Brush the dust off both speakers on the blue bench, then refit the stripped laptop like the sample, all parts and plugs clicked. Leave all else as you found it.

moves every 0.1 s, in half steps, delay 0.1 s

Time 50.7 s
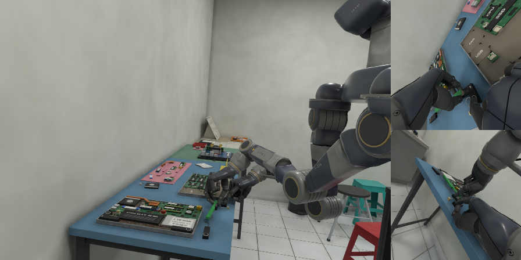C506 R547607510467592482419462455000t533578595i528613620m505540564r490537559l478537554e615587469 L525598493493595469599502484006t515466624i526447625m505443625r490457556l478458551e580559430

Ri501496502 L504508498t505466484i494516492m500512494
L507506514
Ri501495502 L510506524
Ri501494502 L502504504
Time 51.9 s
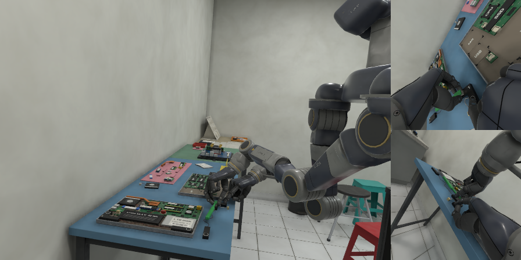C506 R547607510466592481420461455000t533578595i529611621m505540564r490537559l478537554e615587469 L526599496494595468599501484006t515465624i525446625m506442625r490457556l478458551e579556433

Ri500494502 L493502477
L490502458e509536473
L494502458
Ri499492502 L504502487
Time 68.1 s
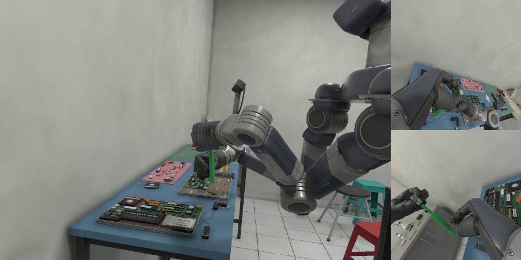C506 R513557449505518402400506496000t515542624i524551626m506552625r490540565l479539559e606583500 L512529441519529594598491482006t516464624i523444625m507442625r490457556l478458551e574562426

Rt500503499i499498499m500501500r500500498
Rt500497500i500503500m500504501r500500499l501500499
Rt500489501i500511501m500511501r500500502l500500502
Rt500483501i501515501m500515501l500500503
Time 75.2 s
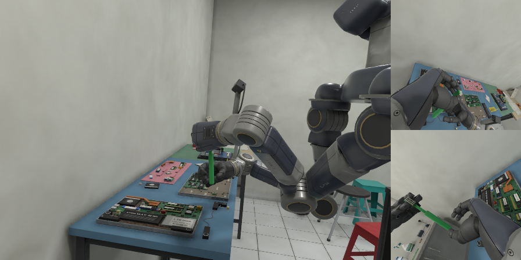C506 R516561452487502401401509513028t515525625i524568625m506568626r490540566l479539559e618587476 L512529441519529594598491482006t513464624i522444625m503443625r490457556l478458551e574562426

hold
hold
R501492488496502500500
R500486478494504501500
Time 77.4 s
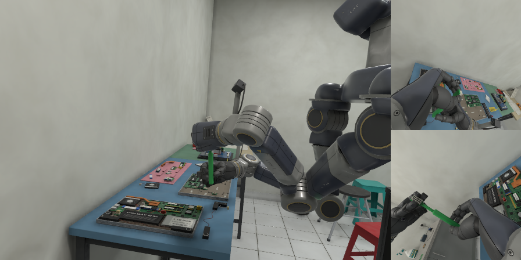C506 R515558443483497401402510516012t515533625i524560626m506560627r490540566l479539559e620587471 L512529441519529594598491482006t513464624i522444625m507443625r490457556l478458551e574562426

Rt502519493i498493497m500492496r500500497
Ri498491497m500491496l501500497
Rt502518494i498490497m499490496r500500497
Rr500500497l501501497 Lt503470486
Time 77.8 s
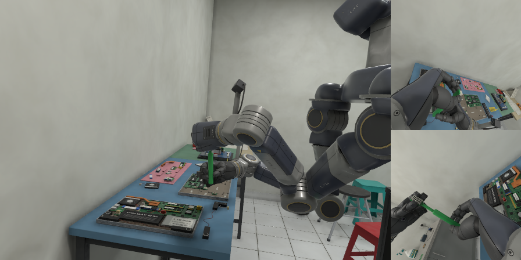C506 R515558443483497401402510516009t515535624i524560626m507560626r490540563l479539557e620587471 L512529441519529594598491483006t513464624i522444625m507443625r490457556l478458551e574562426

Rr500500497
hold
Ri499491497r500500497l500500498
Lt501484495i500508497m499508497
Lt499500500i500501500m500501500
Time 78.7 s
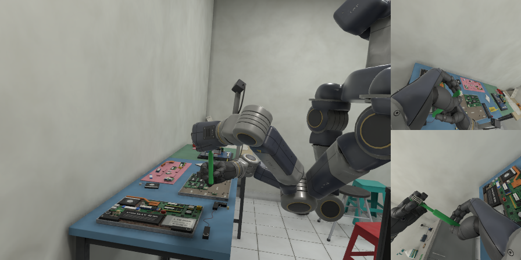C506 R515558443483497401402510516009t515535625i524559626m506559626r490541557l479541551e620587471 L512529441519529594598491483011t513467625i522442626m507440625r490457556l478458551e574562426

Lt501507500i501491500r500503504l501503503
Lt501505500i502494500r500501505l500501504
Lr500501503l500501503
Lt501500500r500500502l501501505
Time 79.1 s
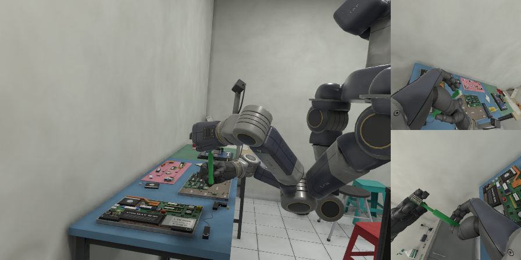C506 R515558443483497401402510516009t515535625i524559626m506559626r490542556l478542551e620587471 L512529441519529594598491482025t514474624i523433625m507433625r490459559l478460554e574562426

Lr500500502
Lr500500502l501500504
Lr500500502l500500502
Lr500500502
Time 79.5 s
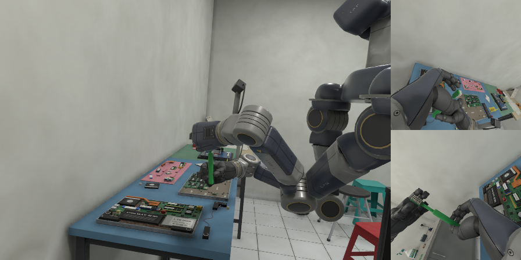C506 R515558443483497401402510516009t515535625i524559626m506559626r490542556l478542551e620587471 L512529441519529594598491482026t515474624i523433625m507433625r490459563l479461559e574562426

Lr500500502
R505498509 L499496489r500500502
R507500528 L496490470
R509500536 L495488464r500501501
R508500529 L496490470
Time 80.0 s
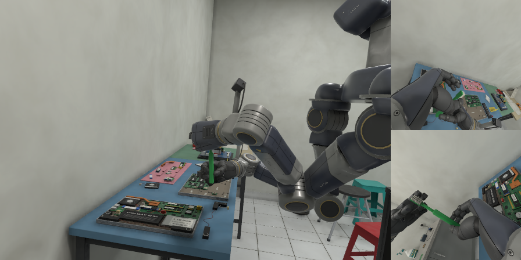C506 R516558447483497401402510516009t515535625i524559626m506559626r490542556l478542551e620587471 L511527438519529594598491483026t515474624i523433625m507433625r490459565l478461559e569560425

R505498518 L497494481e478502488
R504498507 L500496491
hold
hold
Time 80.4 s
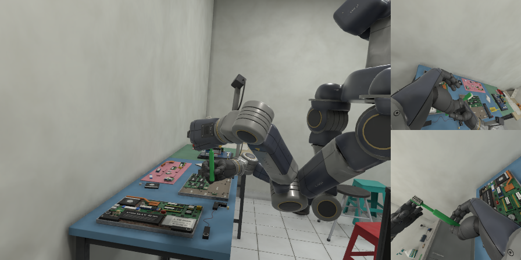C506 R516558451483497401402510516009t515535625i524559626m506559626r490542556l478542551e619587472 L510527434519529594598491483026t515474624i523433625m507433625r490460566l478461559e566561423

hold
R488506526515500499500 L497510468487500502500e472530449
R475514553532500497500 L490520436478498505500e445564382
R468516565538500496500 L488526423473498505500e445568351
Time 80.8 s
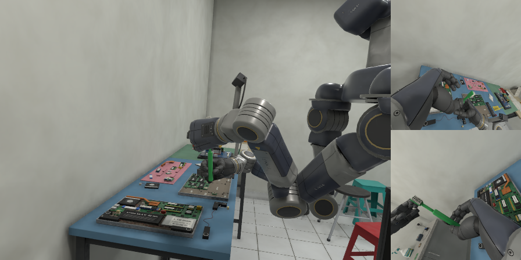C506 R514559455483505402402509517009t515535625i524559626m506559626r490542556l478542551e618587476 L510528430519535592598491483026t515474624i523433625m507433625r490460566l478461559e564563419

R469516563537498497500e467482608 L492528426472500503500e457548353
R472516564538498499500e469476599 L493526428474500502500e470530365
R471516566539500498500e468470588 L493526425472498503500e479516374
R470516569541498497500e464464583 L493528419470498504500e488508378
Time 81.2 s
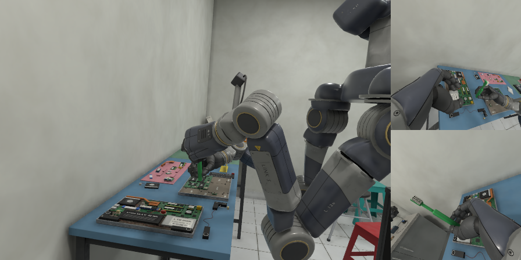C506 R507564469485533407402505518009t515535625i524559626m506559626r490542556l478542551e610584499 L507535413517554583599490486026t515474624i523433625m507433625r490460566l478461559e554574388

R467518573544498498500e463460577 L490530413469498505500e496500386
R460522581548498498500e458452577 L485536404465498506500e504494388
R454526591554496495500 L485538395461498506500e511490394
R453528593557496493500 L486540388459496507500e518486410
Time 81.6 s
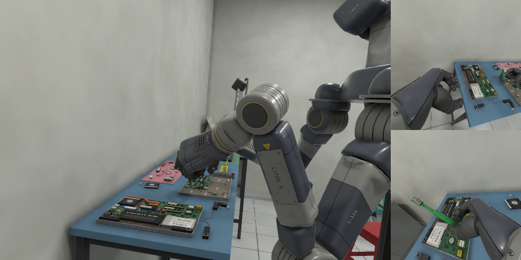C506 R498570487488564424401501517009t515535625i524559626m506559626r490542556l478542551e602574516 L505543393514573566599490490026t515474624i523433625m507433625r490460566l478461559e554575362

R453528593558496495500 L486542388457496508500e526488422
R454528595558494495500 L485542391457496508500e535486419
R453530593557494493500 L485540391457496508500e546482414
R452530591556494492500 L486542388457496508500e554482421
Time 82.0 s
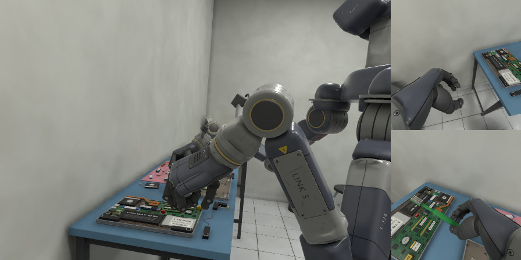C506 R487578510494591458401498512009t515535625i524559626m506559626r490542556l478542551e591561529 L501553368508591540600493496026t515474624i523433625m507433625r490460566l478461559e560572343

R455534588556494492500 L487544390457496508500e551492450
R465546572546494494500 L488542396460494509500e540504477
R474558551532496497500 L490538409464496509500e535510494
R487562527517498498500 L493526437474498506500
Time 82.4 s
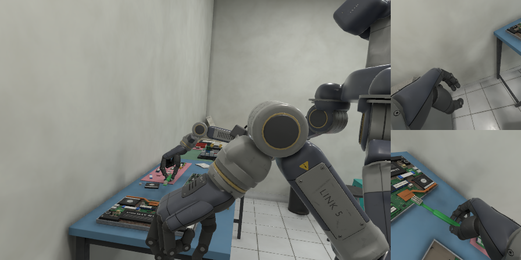C506 R477587528500600494400500507009t515535625i524559626m506559626r490542556l478542551e581550532 L498563343502599510600498500026t515474624i523433625m507433625r490460566l478461559e571570332

R499558507 L497512468486498503500
R504546498 L500504487
R504530498 L503500496
R502518499
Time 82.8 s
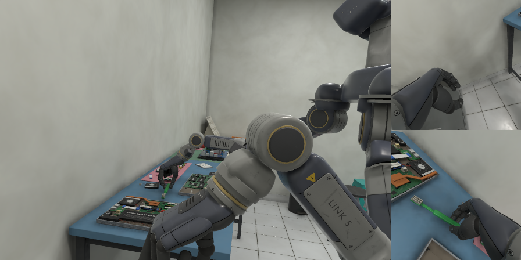C506 R476599531500600499400500506009t515535625i524559626m506559626r490542556l478542551e580553529 L497566336500600500600500501026t515474624i523433625m507433625r490460566l478461559e575571332

R502510499
hold
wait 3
Rt501515495i498492497m500493497
Rt500506499i499497499m500497499
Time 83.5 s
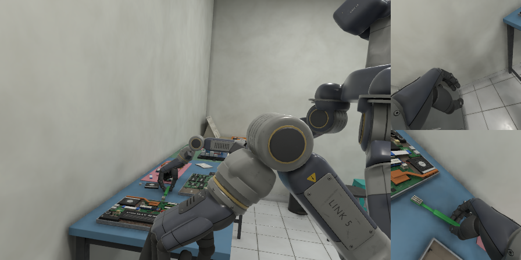C506 R476601531500600499400500506009t515535625i524559626m506559626r490542556l478542551e580554529 L497566336500600500600500501026t515474624i523433625m507433625r490460566l478461559e575572332

Rt500499500i500501500m500501500
Rt500498500i500502500m500502500
Rt500497500i500503500m500503500
Rt500496500i500504500m500504500
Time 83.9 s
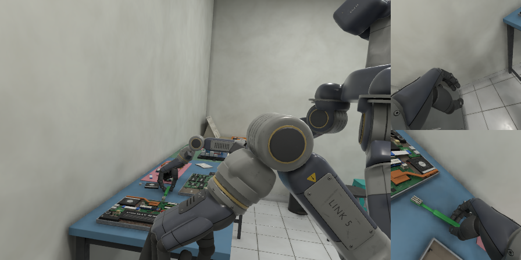C506 R476601531500600499400500506013t515532625i524561626m506561626r490542556l478542551e580554529 L497566336500600500600500501026t515474624i523433625m507433625r490460566l478461559e575572332

Rt500494500i500506500m500506500r500498503l500499501
Rt500496499m500504499r500498506l501498505
Rr500499505l500499504
Ri500500499r500500503l500499503
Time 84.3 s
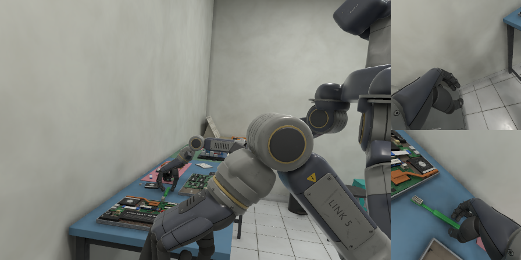C506 R476601531500600499400500506024t515527625i524567626m506566625r490540560l479540554e580554529 L497566336500600500600500501026t515474624i523433625m507433625r490460566l478461559e575572332

Ri500499500r500500502l501498503
Rr500500502l501498503
Rr500500502
Rr500500502l500500502
Rr500500502
R502496499r500500502
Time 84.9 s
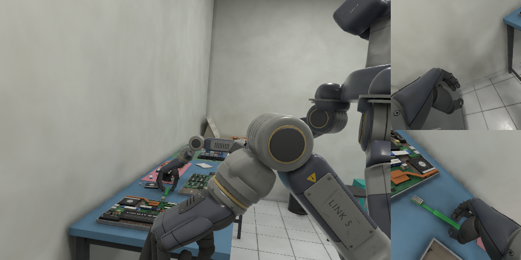C506 R476601531500600499400500506024t515527624i524566626m506566625r490540565l479538559e580554529 L497566336500600500600500501026t515474624i523433625m507433625r490460566l478461559e575572332

R502474499l500501501
R503452501
R503448501
R502456499
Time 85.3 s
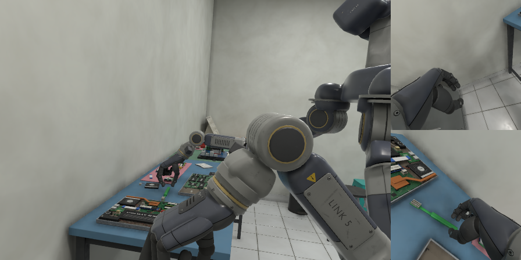C506 R476594531500600499400500506024t515527624i524566626m506566625r490540566l478539560e580552530 L497566336500600500600500501026t515474624i523433625m507433625r490460566l478461559e575572332

R502472499
R502486499
hold
hold
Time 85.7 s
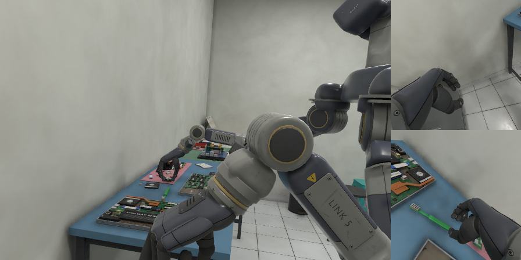C506 R476589531500600499400500506024t515527624i524566626m506566625r490540566l478539560e579550531 L497566336500600500600500501026t515474624i523433625m507433625r490460566l478461559e575572332

hold
B500498500
B501493500
B502484500
L503496505498500501500 B503475500
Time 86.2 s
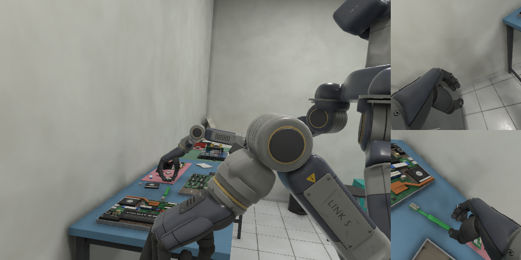C506 R476589532500600499400500506024t515527624i524566626m506566625r490540566l478539560e579550532 L497567337500600501600500501026t515474624i523433625m507433625r490460566l478461559e575572333

B504466500
B506458500
B507451501
B507446501
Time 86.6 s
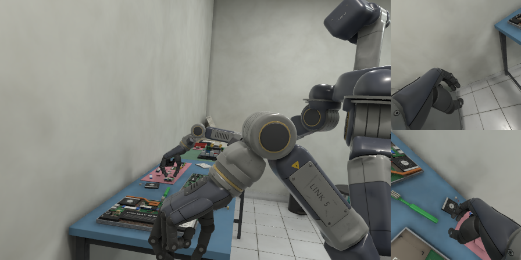C506 R477589549500600499400500506024t515527624i524566626m506566625r490540566l478539560e580550547 L498566354500600500600500501026t515474624i523433625m507433625r490460566l478461559e576572347

B507441500
B508437500
B509435500
B509433501
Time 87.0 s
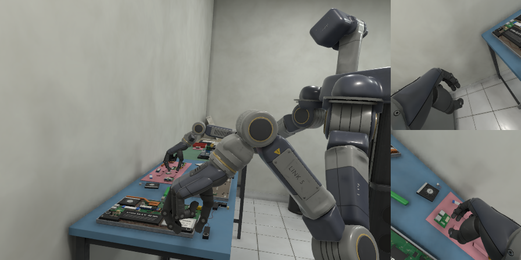C506 R479589575500600499400500506024t515527624i524566626m506566625r490540566l478539560e582550573 L500566381500600500600500502026t515474624i523433625m507433625r490460566l478461559e577572373

R501500502 B509432501
B509433501
B508435500
B507439500
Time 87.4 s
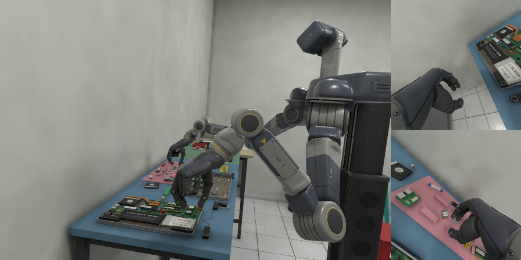C506 R480590606500600499400500506024t515527624i524566626m506566625r490540566l478539560e583550603 L502566411500600500600500502026t515474624i523433625m507433625r490460566l478461559e579572403

B507443500
B507448500
B506454500
B505462501
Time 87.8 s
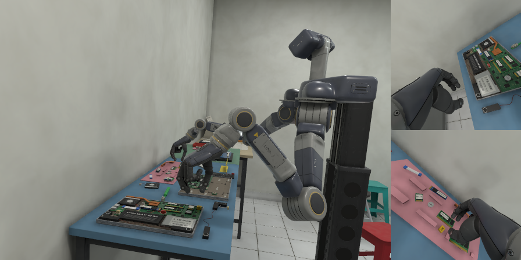C506 R482589631500600499400500506024t515527624i524566626m506566625r490540566l478539560e585550628 L503566436500600500600500502026t515474624i523433625m507433625r490460566l478461559e581572429

B504470501
B503478500
B502487500
hold
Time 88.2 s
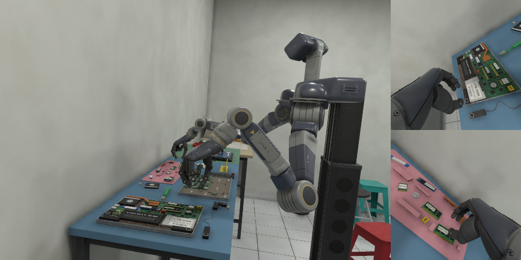C506 R482590643500600499400500506024t515527624i524566626m506566625r490540566l478539560e585550643 L504566448500600500600500502026t515474624i523433625m507433625r490460566l478461559e582572443

hold
hold
hold
hold
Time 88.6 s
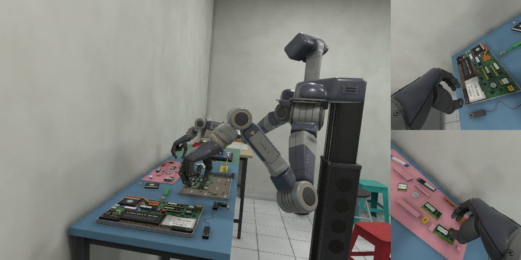C506 R482589642500600499400500505024t515527624i524566626m506566625r490540566l478539560e585550644 L504566447500600500600500502026t515474624i523433625m507433625r490460566l478461559e582572444

R508500503500504500500t500499500i500501499m500501500
R534494505500520500500t500491500i500510499m500509500
R563488509500538500500t500483500i500518500m500518500
R585484513500552500500t500482500i500518500m500518500
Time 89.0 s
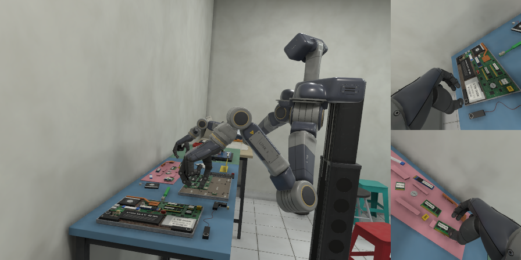C506 R487589644500600499401500516034t515522624i524571625m506572625r490540566l478539560e588552644 L504566448500600500600500502026t515474624i523433625m507433625r490460566l478461559e582572444

R596484517502560499500
R598482517502564499500i500505500e554530495
R600484517502564499500
R600486517501564497500
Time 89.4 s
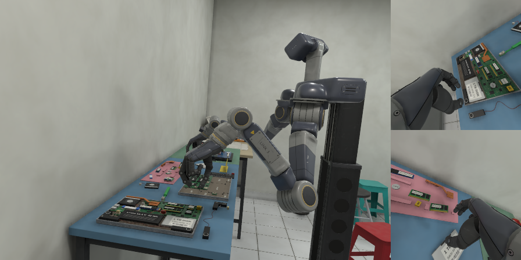C506 R510585648499600500422499563064t515507624i524587625m506587625r490540566l478539560e604562643 L504566448500600500600500502026t515474624i523433625m507433625r490460566l478461559e582572444

R595492515499560498500
R573514512499546498500e529524481
R547536508501530497500e526522480
R524538503501514497500e516518483
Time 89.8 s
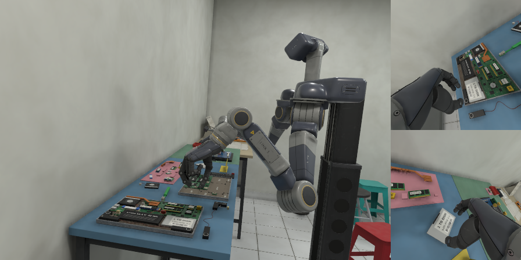C506 R525586651499600500447499585065t515507624i524587625m506587625r490540566l478539560e610567640 L504566448500600500600500502026t515474624i523433625m507433625r490460566l478461559e582572444

R509526500
R503514501
hold
hold
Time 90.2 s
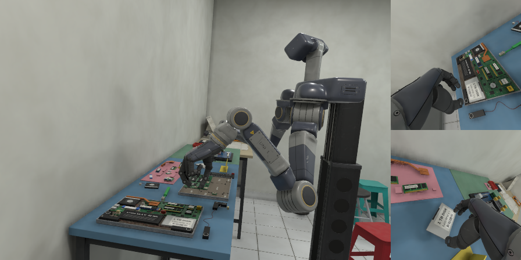C506 R526591651500600500450500587065t515507624i524587625m506587625r490540566l478539560e613569637 L504566448500600500600500502026t515474624i523433625m507433625r490460566l478461559e582572444

hold
R497500499500478500500
R496502500500456500500
R496504502498444501500e537492511
R496504502498440501500
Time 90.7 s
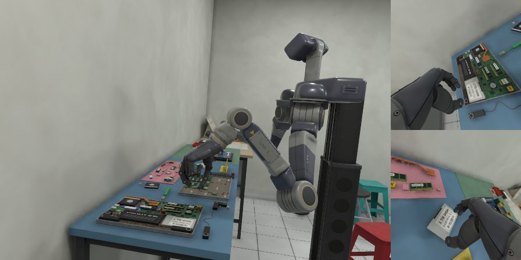C506 R526592651500600500436500577065t515507624i524587625m506587625r490540566l478539560e616569637 L504566448500600500600500502026t515474624i523433625m507433625r490460566l478461559e582572444

R495502503500438500500
R494502501500438500500
R494504501498438501500e519474524
R495504503498438501500
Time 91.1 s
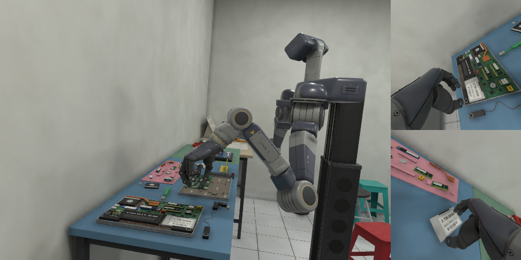C506 R524593651501600500408501540065t515507624i524587625m506587625r490540566l478539560e622566641 L504566448500600500600500502026t515474624i523433625m507433625r490460566l478461559e582572444

R495502503498438501500
R496502500498438501500
R496502500499436503500
R494504501499438503500
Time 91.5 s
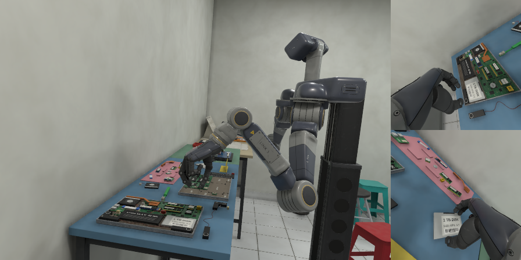C506 R522594652501600499400501494065t515507624i524587625m506587625r490540566l478539560e622560647 L504566448500600500600500502026t515474624i523433625m507433625r490460566l478461559e582571444

R494506501500444500500
R495512498500450500500
R499522498498468501500
R502530499500486500500e491502500
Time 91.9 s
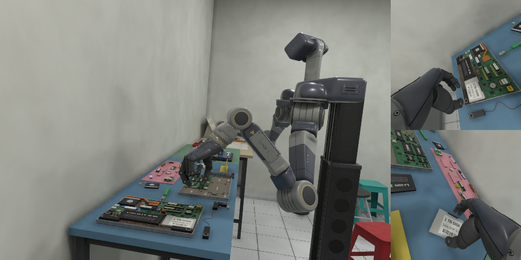C506 R521596652501600499413500450065t515507624i524587625m506587625r490540566l478539560e615556650 L504566448500600500600500502026t515474624i523433625m507433625r490460566l478461559e582571444

R504526498e497504499
R502514499e498504496
Re499502498
hold
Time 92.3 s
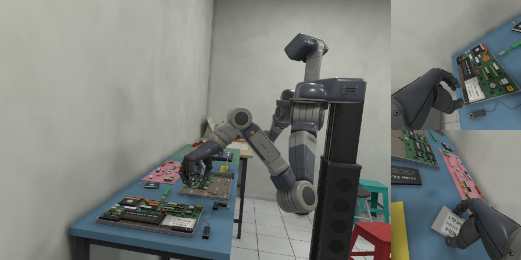C506 R521601652501600499415500447065t515507624i524587625m506587625r490540566l478539560e615556650 L504566448500600500600500502026t515474624i523433625m507433625r490460566l478461559e582572444

hold
hold
Rt501510500i500496500m500496500r500500499l500500499
R502498499r500500498l500500498
hold
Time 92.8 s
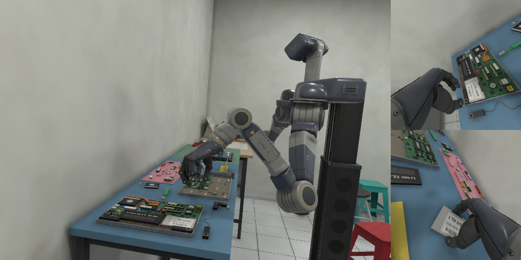C506 R521601652501600499415500447063t515508624i524587625m506587625r490541565l478539559e615556650 L504566448500600500600500502026t515474624i523433625m507433625r490460566l478461559e582572444

R502498499i499496500m500496500r500500498
Rt500508500l501500499
Rt500508500i500496500m500496500
Ri500496500m500496500
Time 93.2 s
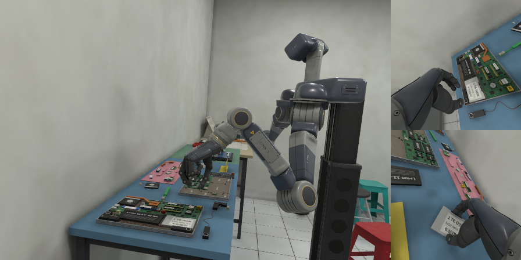C506 R521600652501600499415500447056t515513624i523584625m506585625r490540563l479539557e615556650 L504566448500600500600500502026t515474624i523433625m507433625r490460566l478461559e582572444

Rt500507499i500495500m500495499
Rt500508499m500494499r500500499l500501499
Rt501509499i500496500
R502500499t501511499i500496500r500501499
R502488499t501512499i500496500m500494500r500501499l500500499
R502472499t501513498i500496499m500493499
